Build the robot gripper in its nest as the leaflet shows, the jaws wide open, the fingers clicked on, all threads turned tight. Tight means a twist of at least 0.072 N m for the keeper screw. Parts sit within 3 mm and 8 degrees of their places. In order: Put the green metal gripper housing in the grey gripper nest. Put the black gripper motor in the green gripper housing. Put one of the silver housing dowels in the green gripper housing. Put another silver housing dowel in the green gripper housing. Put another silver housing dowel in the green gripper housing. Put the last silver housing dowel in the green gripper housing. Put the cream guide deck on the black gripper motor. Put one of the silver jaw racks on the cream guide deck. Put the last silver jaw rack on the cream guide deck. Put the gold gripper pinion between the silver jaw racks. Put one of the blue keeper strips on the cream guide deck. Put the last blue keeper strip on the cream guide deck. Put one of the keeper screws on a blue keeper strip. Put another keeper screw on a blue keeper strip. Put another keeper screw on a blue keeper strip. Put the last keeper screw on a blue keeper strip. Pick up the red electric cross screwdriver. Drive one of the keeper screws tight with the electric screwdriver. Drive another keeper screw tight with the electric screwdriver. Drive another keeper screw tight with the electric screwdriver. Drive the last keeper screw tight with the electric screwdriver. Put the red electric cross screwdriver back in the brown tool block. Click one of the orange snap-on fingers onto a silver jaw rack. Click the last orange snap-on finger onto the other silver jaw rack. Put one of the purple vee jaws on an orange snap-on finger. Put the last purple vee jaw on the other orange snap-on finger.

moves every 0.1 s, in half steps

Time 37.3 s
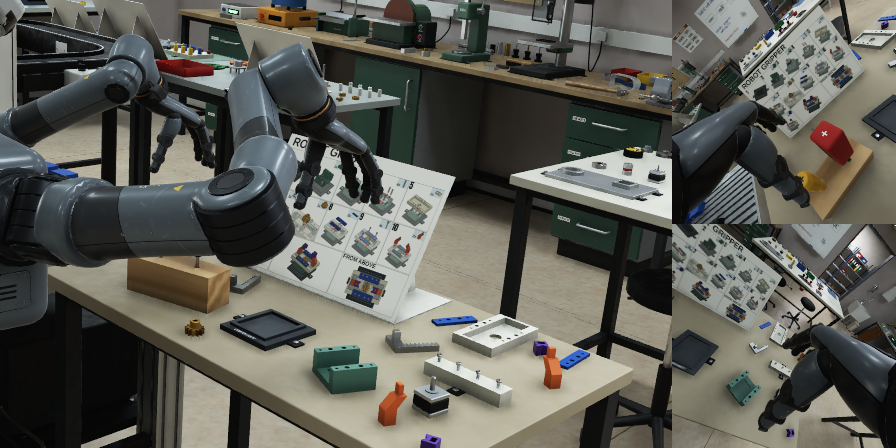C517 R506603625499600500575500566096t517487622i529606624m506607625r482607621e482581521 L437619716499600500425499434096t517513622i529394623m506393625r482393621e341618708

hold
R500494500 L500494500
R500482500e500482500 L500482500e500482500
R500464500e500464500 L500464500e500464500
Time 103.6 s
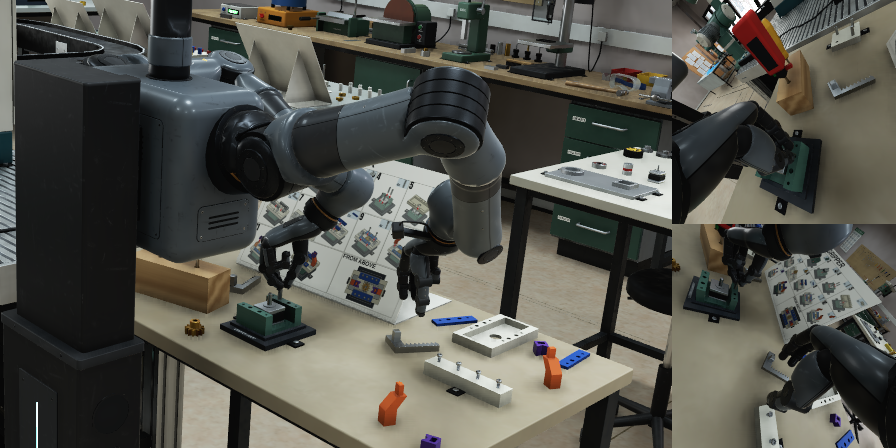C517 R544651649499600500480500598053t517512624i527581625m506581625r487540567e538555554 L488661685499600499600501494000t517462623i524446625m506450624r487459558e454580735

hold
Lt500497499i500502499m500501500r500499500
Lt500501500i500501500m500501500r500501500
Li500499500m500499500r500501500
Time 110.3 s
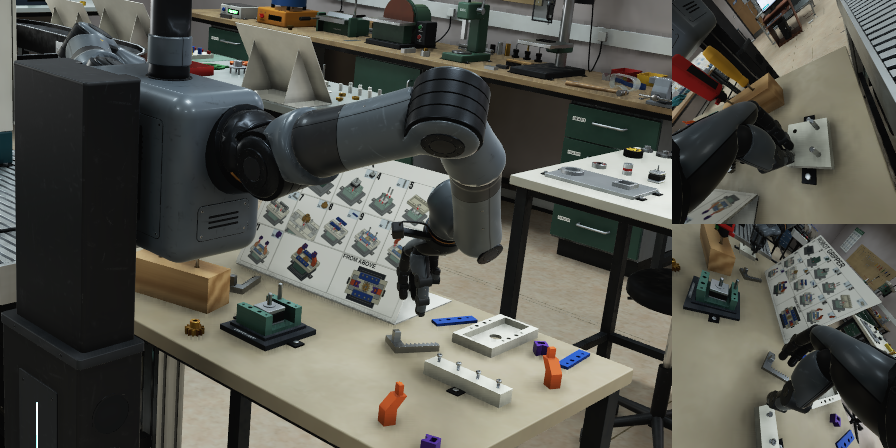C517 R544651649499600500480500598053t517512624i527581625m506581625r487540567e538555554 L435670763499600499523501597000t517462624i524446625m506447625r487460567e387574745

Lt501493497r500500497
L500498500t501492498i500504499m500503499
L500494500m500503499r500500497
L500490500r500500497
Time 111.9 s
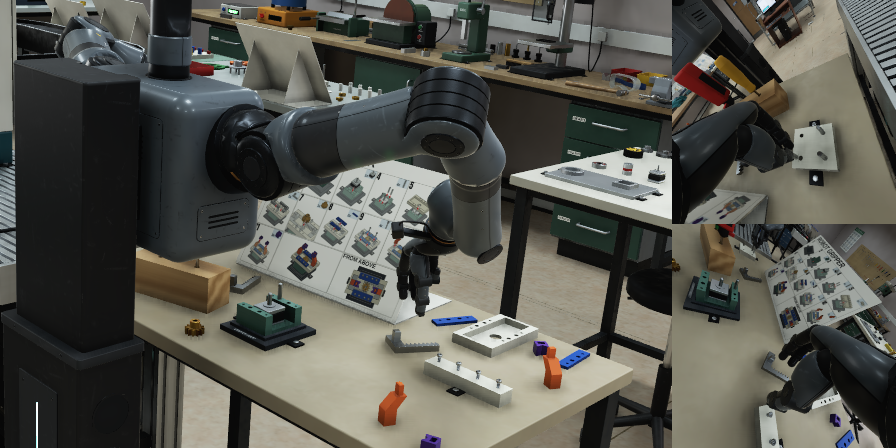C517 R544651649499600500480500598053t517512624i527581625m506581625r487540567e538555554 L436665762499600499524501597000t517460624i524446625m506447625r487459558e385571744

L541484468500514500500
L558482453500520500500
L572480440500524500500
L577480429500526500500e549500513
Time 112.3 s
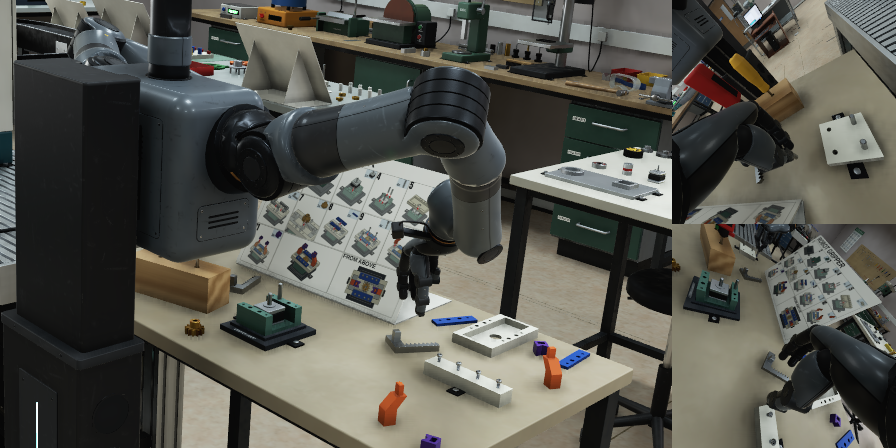C517 R544651649499600500480500598053t517512624i527581625m506581625r487540567e538555554 L450660751499600499539501592000t517460624i524446625m506447625r487459558e391571746

L573482422498528500500e555496512
L568484418498530498500e555498510
L564484415500530498500e556500508
L561484412500530500500
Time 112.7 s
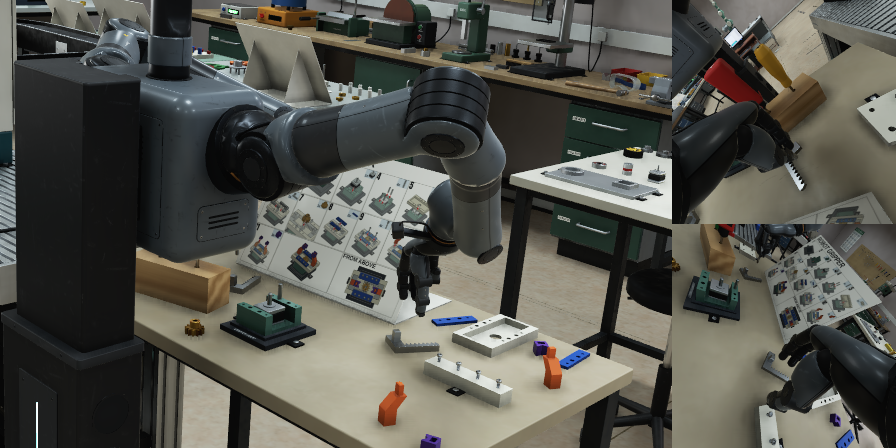C517 R544651649499600500480500598053t517512624i527581625m506581625r487540567e538555554 L464657733499600499558501581000t517460623i524446625m506447625r487459558e403571748

L555484409500530500500
L550484406500530500500
L543484401498530498500e573502497
L536484398498530498500e572500493
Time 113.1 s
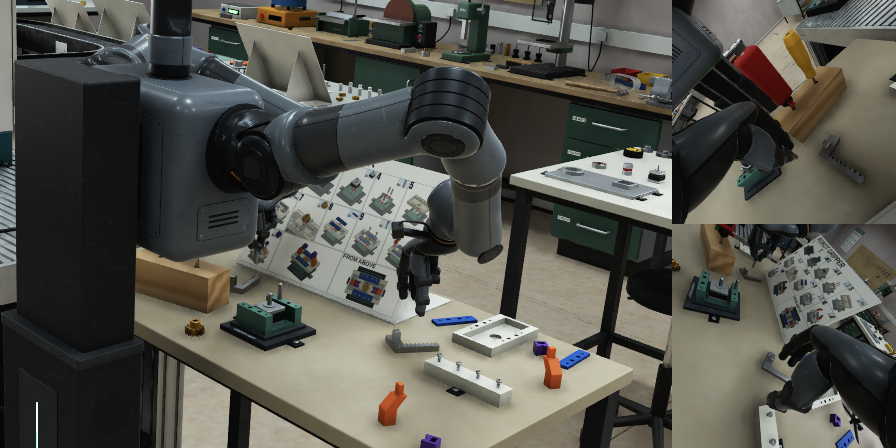C517 R544651649499600500480500598053t517512624i527581625m506581625r487540567e538555554 L475653713499600499576501566000t517460623i524446625m506447625r487459558e418572749

L530486397500530500500e571502489
L524488396500530500500e578502482
L517486395498530498500
L511488392498528500500
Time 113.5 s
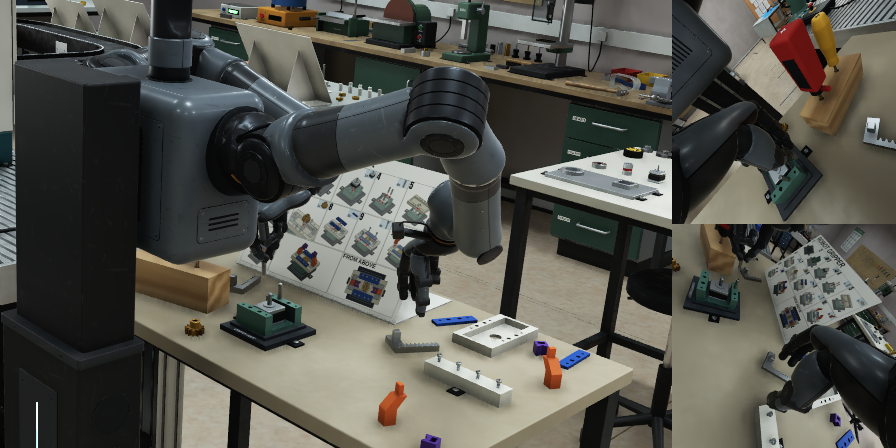C517 R544651649499600500480500598053t517512624i527581625m506581625r487540567e538555555 L480650690499600499588501547000t517460623i524446625m506447625r487459558e434572745

L505490391500528500500
L501494396500528500500
L499508417498522498500e565512464
L497522442498514498500e546510471
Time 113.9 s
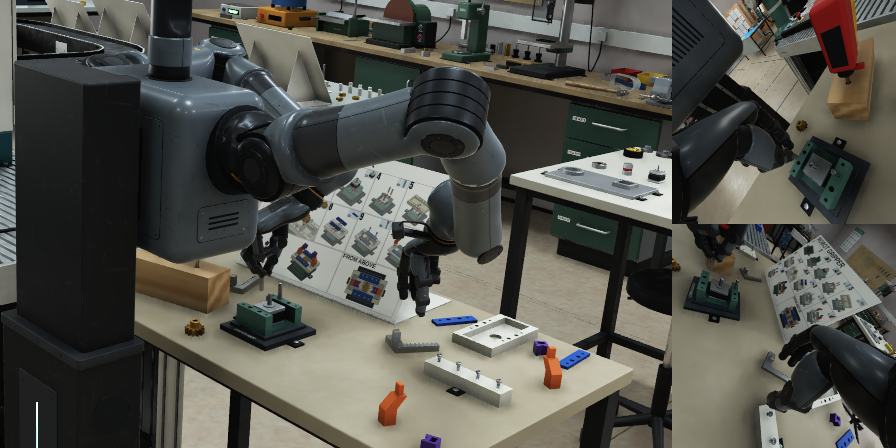C517 R544651649499600500480500598053t517512624i527581625m506581625r487540567e538555554 L480651670499600499595501530000t517460623i524446625m506447625r487459558e450575737

L497530472e527518483
L499530492498502500500e509520494
L498526500
L498520500
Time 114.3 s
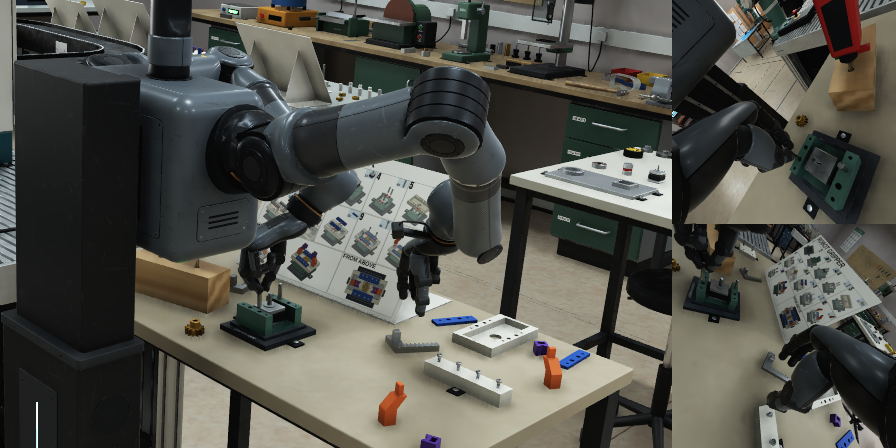C517 R544651649499600500480500598053t517512624i527581625m506581625r487540567e538555554 L479657668499600499596502528000t517460623i524446625m506447625r487459558e454578735

L500510500
hold
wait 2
L500502502
hold
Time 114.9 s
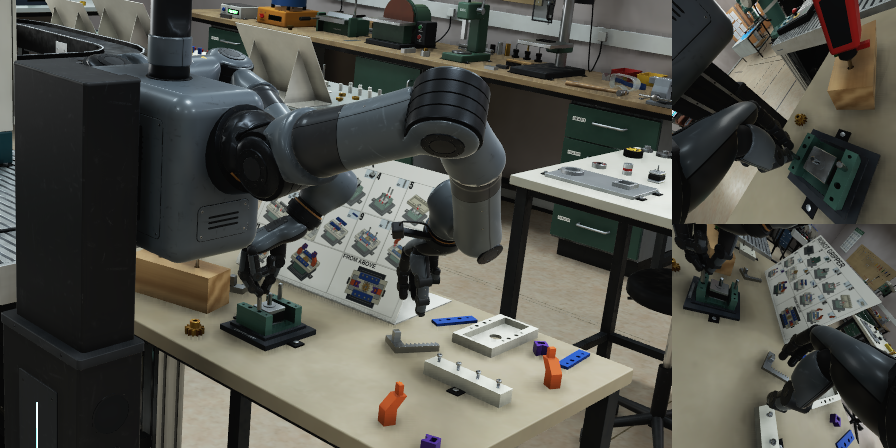C517 R544651649499600500480500598053t517512624i527581625m506581625r487540567e538555554 L480658668499600499596502528000t517460623i524446625m506447625r487459558e454579735

L500504500
L500504500
L500504500
L500504500
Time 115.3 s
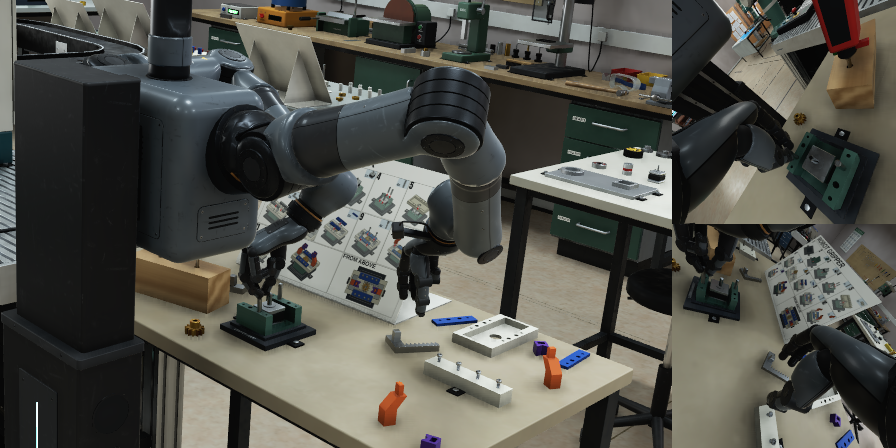C517 R544651649499600500480500598053t517512624i527581625m506581625r487540567e538555554 L480659668499600499596502528000t517460623i524446625m506447625r487459558e454579735

L498504500
hold
L500502500
hold
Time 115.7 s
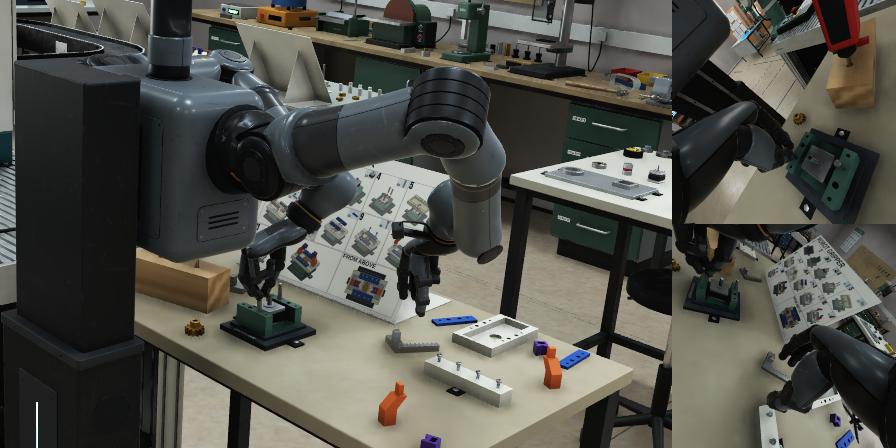C517 R544651649499600500480500598053t517512624i527581625m506581625r487540567e538555554 L480659668499600499596502528000t517460623i524446625m506447625r487459558e454580735

L500500500
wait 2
L500504500
L502508500
L502508500
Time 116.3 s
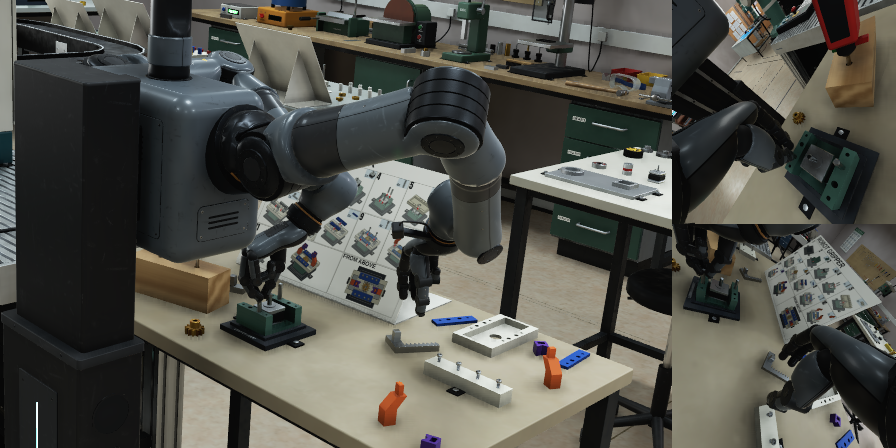C517 R544651649499600500480500598053t517512624i527581625m506581625r487540567e538555554 L480660668499600499596502528000t517460623i524446625m506447625r487459558e454580735

hold
hold
hold
Lt500496499i500503499m500502499
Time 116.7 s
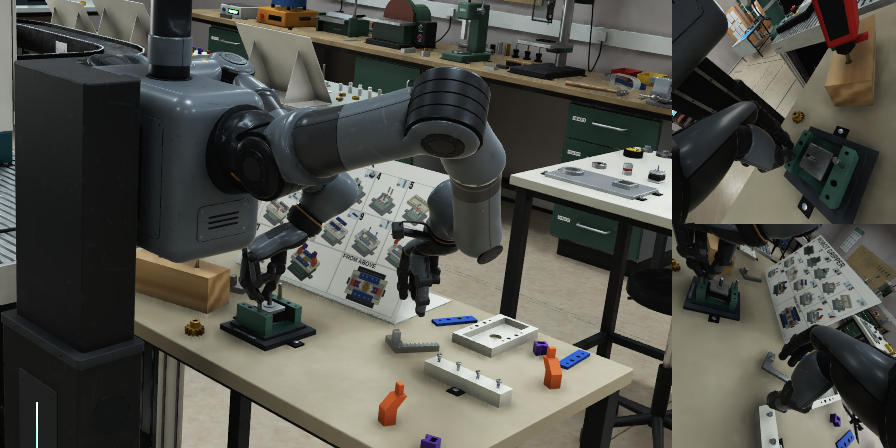C517 R544651649499600500480500598053t517512624i527581625m506581625r487540567e538555554 L480661668499600499596502528000t517460623i524446625m506447625r487459558e455581734

Lt500502499i500498499m500497499r500500504
Lt500508500i501491500m500491500r500502506
Lt500510500i501490500m500489500r500502507
Lt500509501i501491500m500490501r500501505
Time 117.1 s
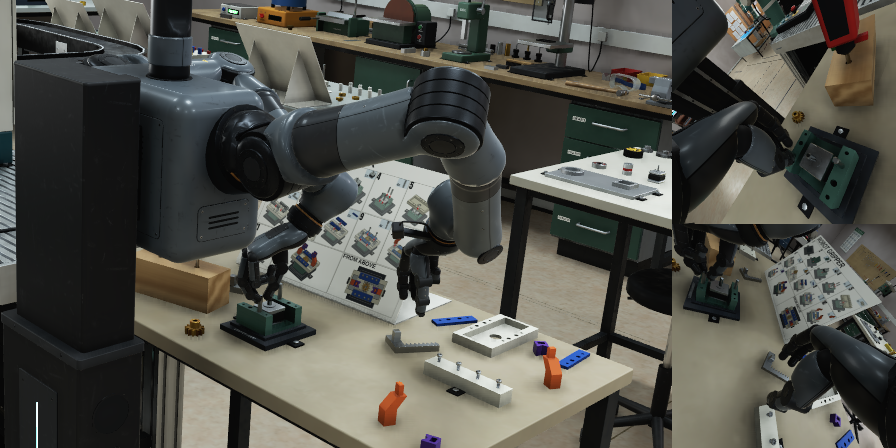C517 R544651649499600500480500598053t517512624i527581625m506581625r487540567e538555554 L480661668499600499596502528010t517466623i525439625m506440624r487460564e455581734

Li500496500m500495500
Lt500502500i500499500m500499500r500499502
hold
L500496500i500501500
L500488500
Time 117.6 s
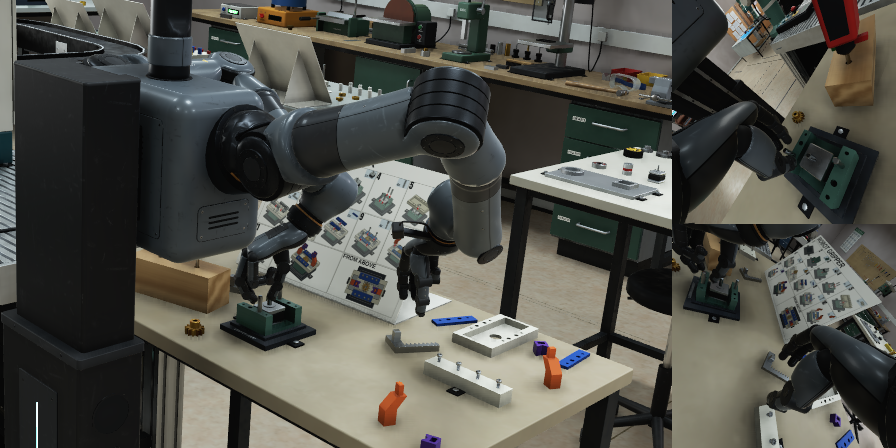C517 R544651649499600500480500598053t517512624i527581625m506581625r487540567e538555554 L480661668499600499596502528019t517470624i525435625m506435624r487460567e454581734

L498478500
L498466500
L500470500502500500500
L500484500
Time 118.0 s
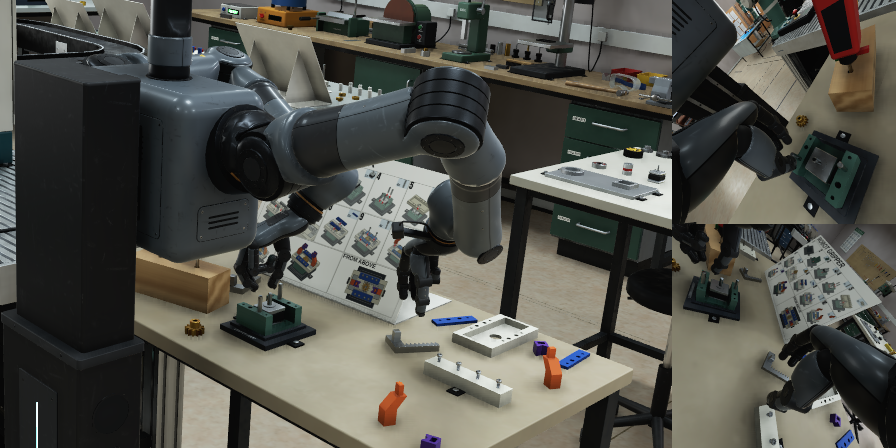C517 R544651649499600500480500598053t517512624i527581625m506581625r487540567e538555554 L480655668499600499596501528018t517470624i525436625m506436624r487460567e454578735

hold
hold
hold
R497496509500496500500 L498498513500494500500t500501500i500499500m500499500e489494508
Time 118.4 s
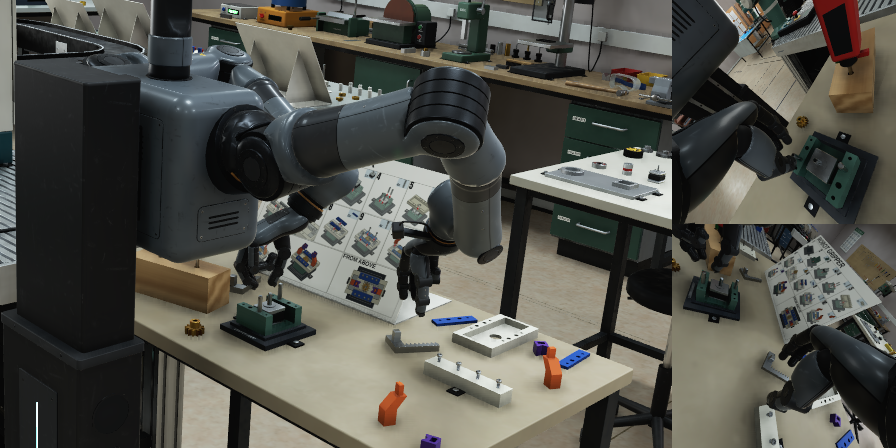C517 R544651649499600500480500598053t517512624i527581625m506581625r487540567e538555554 L480654668499600499596501529018t517470624i525436625m506436624r487460567e454578735

R493492520500492502500 L497496527500488500500e477490516
R491496540500488502500 L495496552500476500500e451488531
R490502559500484500500 L492498577498462500500e422484543
R492508577498478500500 L485502596500452500500
